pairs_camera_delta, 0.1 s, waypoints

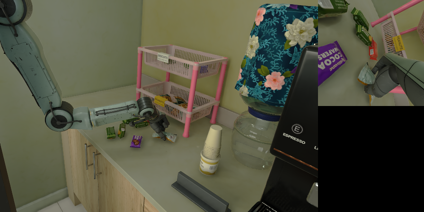R 23 151 1180, 43 83 36, 2 -41 91, 16, tips 19 33 149, 20 82 151, 8 53 90, -14 49 79. Base. Camera 632, 8 -91 -40

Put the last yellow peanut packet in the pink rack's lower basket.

position x=+0 y=+1 z=-1 rotation rx=-0.3 ry=-0.1 rz=+0.0 grip=-16 thumb thumb_x=+1 thumb_y=+8 thumb_z=-3 index index_x=+3 index_y=-20 index_z=-4 middle middle_x=+0 middle_y=-1 middle_z=-4 ring ring_x=+0 ring_y=+0 ring_z=-4 | base forward=+0 left=+0 turn_left=-0.1
